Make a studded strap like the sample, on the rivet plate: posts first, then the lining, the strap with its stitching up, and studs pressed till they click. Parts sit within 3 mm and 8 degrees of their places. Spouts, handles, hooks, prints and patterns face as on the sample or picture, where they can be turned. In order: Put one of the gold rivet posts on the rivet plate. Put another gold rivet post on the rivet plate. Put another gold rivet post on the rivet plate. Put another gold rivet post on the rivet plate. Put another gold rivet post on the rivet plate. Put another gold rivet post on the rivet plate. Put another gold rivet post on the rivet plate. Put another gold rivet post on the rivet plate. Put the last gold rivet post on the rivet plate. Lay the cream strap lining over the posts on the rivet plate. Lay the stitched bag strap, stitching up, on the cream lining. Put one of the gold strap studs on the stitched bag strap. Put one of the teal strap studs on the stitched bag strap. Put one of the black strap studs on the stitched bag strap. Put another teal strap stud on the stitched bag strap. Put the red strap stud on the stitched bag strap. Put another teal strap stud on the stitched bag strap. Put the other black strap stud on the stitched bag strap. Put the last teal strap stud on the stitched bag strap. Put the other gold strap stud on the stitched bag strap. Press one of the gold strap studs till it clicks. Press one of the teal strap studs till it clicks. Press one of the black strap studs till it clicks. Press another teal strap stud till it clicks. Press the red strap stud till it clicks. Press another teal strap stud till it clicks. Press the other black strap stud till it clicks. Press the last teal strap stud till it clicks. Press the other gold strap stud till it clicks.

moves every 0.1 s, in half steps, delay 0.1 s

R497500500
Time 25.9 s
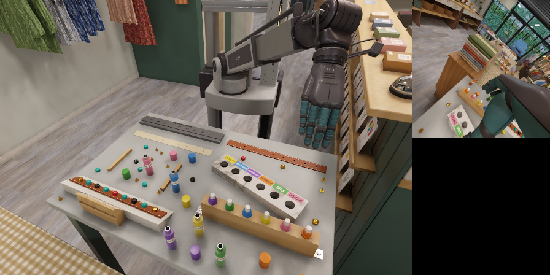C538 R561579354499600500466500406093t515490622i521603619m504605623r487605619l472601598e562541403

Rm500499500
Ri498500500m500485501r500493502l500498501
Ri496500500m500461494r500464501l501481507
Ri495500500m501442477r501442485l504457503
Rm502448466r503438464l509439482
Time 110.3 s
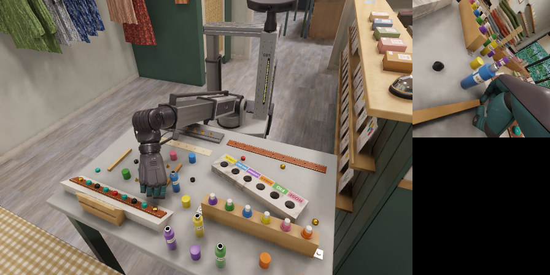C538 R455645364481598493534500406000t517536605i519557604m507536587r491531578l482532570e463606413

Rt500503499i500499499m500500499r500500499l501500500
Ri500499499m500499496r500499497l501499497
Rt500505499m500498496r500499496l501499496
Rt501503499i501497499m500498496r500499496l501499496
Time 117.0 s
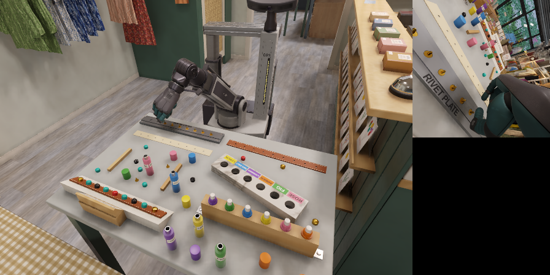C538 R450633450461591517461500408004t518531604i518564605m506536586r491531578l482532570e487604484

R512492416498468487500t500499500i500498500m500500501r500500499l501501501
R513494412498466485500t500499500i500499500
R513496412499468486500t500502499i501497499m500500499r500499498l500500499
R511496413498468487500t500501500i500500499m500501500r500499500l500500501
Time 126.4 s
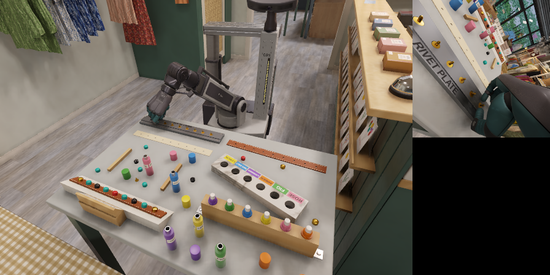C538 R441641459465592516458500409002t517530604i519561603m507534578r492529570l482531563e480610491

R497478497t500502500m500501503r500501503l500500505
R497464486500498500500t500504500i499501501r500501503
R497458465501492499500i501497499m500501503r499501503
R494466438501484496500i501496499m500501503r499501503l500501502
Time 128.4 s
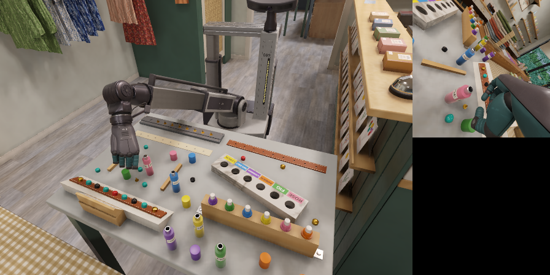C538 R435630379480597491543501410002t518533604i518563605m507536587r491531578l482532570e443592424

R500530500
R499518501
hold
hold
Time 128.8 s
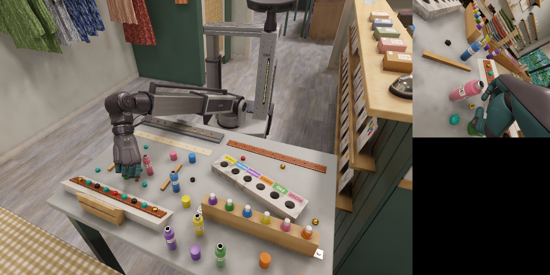C538 R435637378480597490543500410002t518533604i518563605m507536587r491531578l482532570e443599424

R499500499
hold
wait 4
R501512499
R501522499
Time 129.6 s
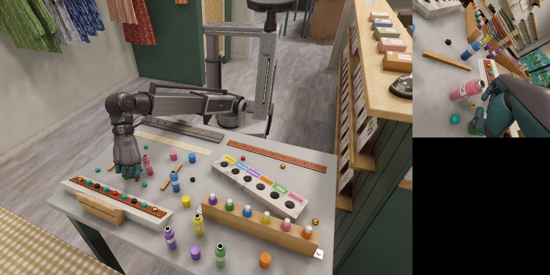C538 R435637378480597490543500410002t518533604i518563605m507536587r491531578l482532570e443599424

R501528499
R501526499
R500520497
R499514499
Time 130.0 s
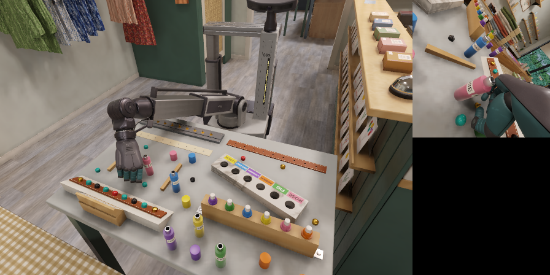C538 R435643378480597490543500410002t518533604i518563605m507536587r491531578l482532570e443604424

R500508500
R500504500
hold
hold
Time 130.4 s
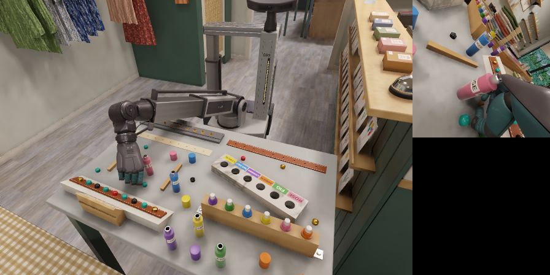C538 R435645378480597490543500410002t518533604i518563604m507536587r491531578l482532570e444606424

Rt500501500i500499501
Rt500504500i501496500
hold
Rt500504500i501495499
Ri500495499
Rt500502500
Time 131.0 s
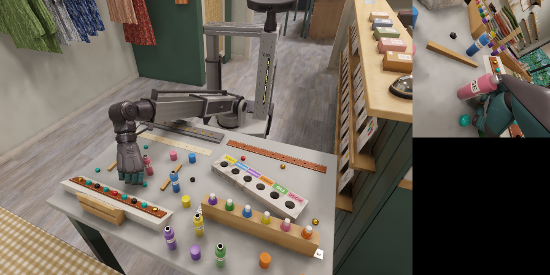C538 R435645378480597490543500410000t518537604i519558604m507536587r491531578l482532570e444606424

Ri500498500
Rt500500498i500498499m500500499r500500499l501500499
Rt501502497i501497498m500498496r500499496l501499496
Rl502499496
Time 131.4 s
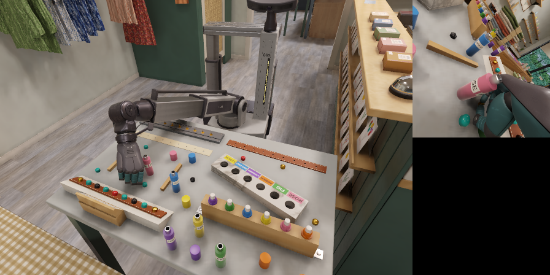C538 R435645378480597490543500410000t517537604i519557604m507536586r491531578l482532570e444606424

Rt501504498i501496498m500498496r500499496l502499496
Rt500504498m500498496r500499496l502500496
Rm500498496r500499496l501499496
R499498499m500499496r500499496l501499496
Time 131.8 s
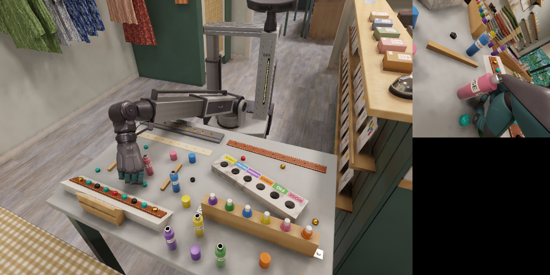C538 R435645378480597490543500410000t518537604i520557604m507533581r492530573l483531564e444606424

R499482499m500499496r500499496l500500497
R499462501
R499442504m500499496r500499496l500501498
R496434513
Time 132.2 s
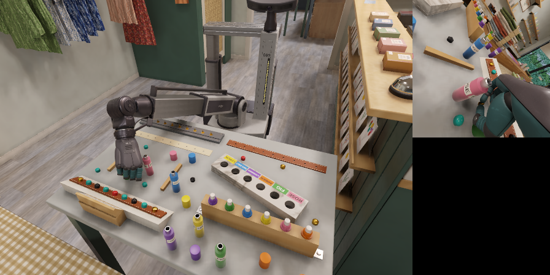C538 R435639378480597490543500410000t518537604i520557604m507532577r492529570l483531560e443602424

R491444546500508503500
R484462580500518506500m500501498r500500497
R481484599499526507500
R481500604500532508500
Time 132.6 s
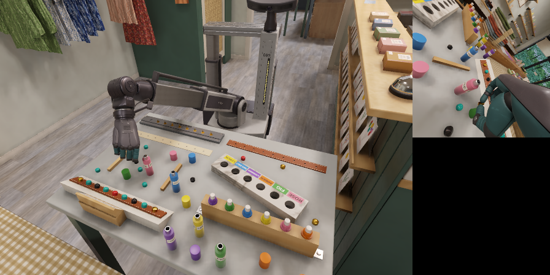C538 R433628390476597492534501406000t518537604i520557604m507532573r492528567l483531559e444592433

R484510604500534508500
R484510607502534510500
R488510605502534510500
R492508607502534510500
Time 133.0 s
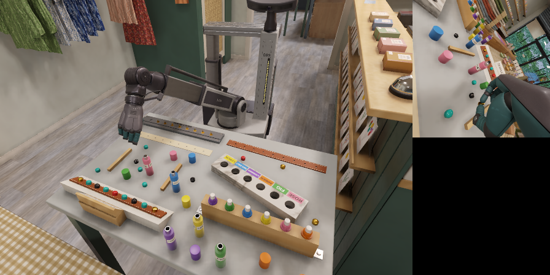C538 R429630414469595498510502401000t518537604i520557604m507533573r492529567l483531558e451595455

R499508608502534510500
R502508605502534510500
R502508605502534510500
R504508606502534510500
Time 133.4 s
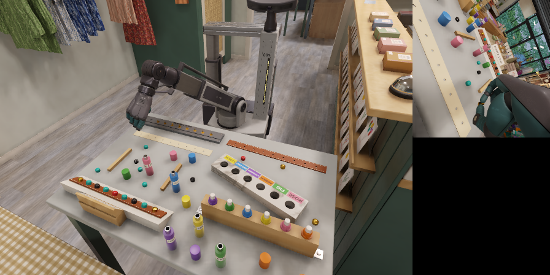C538 R429631437463592507485501401000t518537604i520557604m507533573r492529567l483531558e461598474

R503508598503532508500
R501508588503530508500
R501512571502524507500
R501514552502516504500
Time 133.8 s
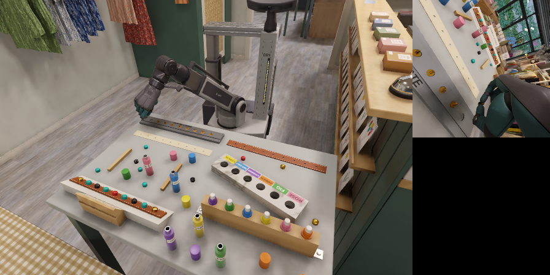C538 R430633459459590516463500407000t518537604i520557604m507533573r492529567l483531558e470603489

R500518530503508503500
R499520510
R499514499
hold
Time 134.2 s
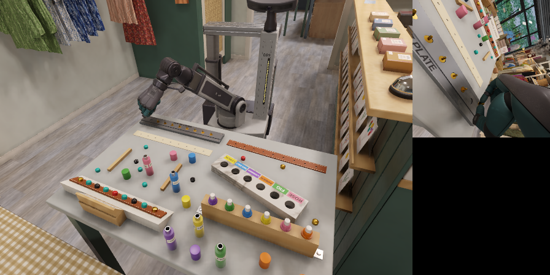C538 R430636464459589519458500409000t518537604i520557604m507533573r492529567l483531558e473607494

hold
hold
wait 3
R504510496500502500500
R510518492
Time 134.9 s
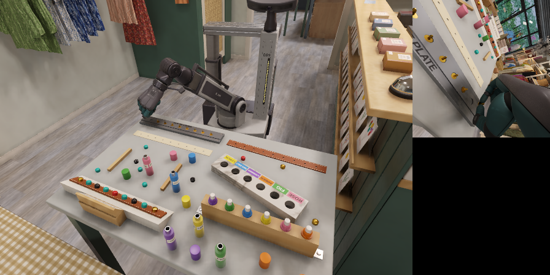C538 R430637464459589519458500409000t518537604i520557604m507533573r492529567l483531558e473607494

R508520494
R504516496
R500512497
R500508497
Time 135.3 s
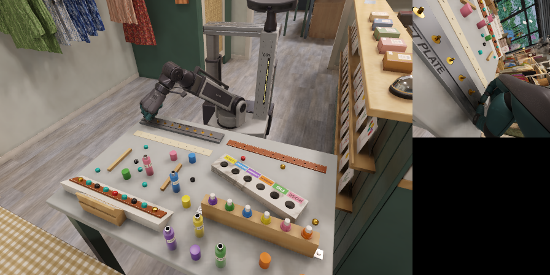C538 R432640463459589519457500410000t518537604i520557604m507533573r492529567l483531558e475610494

R501504499
R503504497
R504504496
R504504496
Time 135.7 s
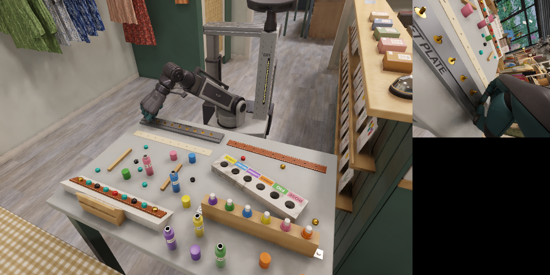C538 R432641463459589519457500410000t517537604i519557604m507533573r492529567l483531558e475611494

hold
hold
Rt500502499i500497498
Rt501500500i501500500r500500499
Rt500499500i500501500r500500499
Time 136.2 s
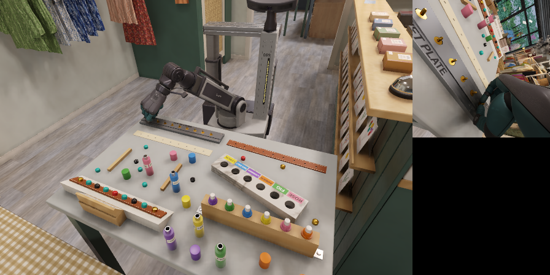C538 R433641463459589519457500410000t517537604i519557604m507533573r492529567l483531558e476611493

Rr499500500
Rt500498500i499502501r499500500
Rt500498500r500500499
Rt500494501i499506502r501500500
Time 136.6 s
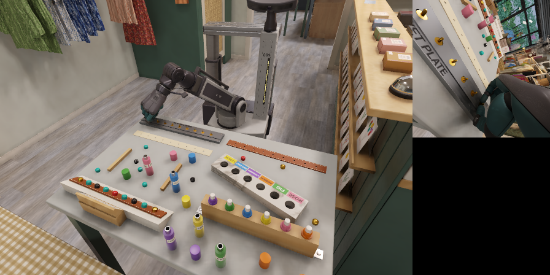C538 R433641463459589519457500410000t517536604i519557603m507533573r491529567l483531559e476611493

Rt500494501i499507502
Rt501495501i499508503
Rt501497500i499507503
R499498499500500497500i500506503
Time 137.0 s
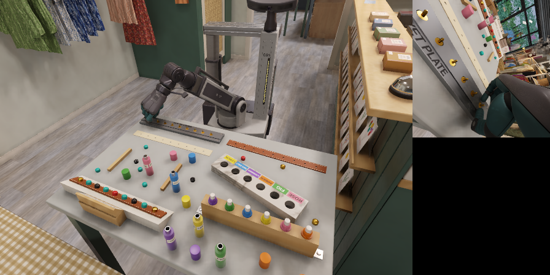C538 R433641463459589519457500410001t517530605i519560603m507533573r492529567l483531559e476611493

R499486499498500496500t501500500i500506503
R496480499495500490500t500503500
R494482500492500482500i500499500m500501505r499500503l500500502
R493486502490500475500i500497498m500502508r499501506l499500508
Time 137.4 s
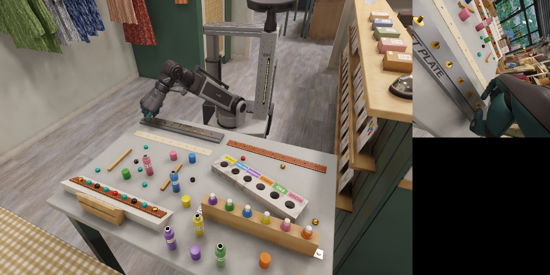C538 R433638463462591517457500410005t518530605i519567606m507533573r492529567l483531559e474608494

R490486505487500469500m500502510r499501506l499501506
R489486506486500468500m499502508r500502506l500500503
R488488508486500471500i499499500m499502506r500502504l500500505
R489492506488500475500r500502503l500501505
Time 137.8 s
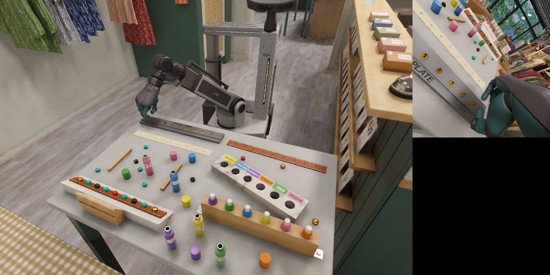C538 R432635464482598508457500410002t517532604i519564605m507535583r492530574l482532565e465603497

R490496505492500479500m500501502r500501502l500501505
R492498503494500483500
R493498502495500490500
R497500500498500496500
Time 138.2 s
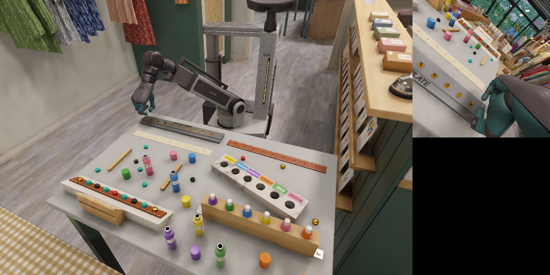C538 R431634465498600501457500410003t517532604i518564605m506536586r492532578l482532570e456601501

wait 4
R499500499
hold
hold
R505502483t500498500i500501500
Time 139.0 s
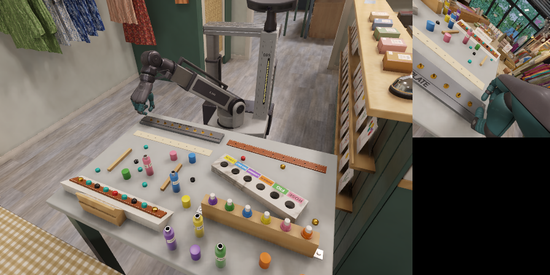C538 R430634465500600500457500410003t517532604i518564605m506536586r492532578l482532570e455601502

R513502465t500495499i499505500
R522502449t500492500i499508500
R527504438t500491501i499509500
R532504426
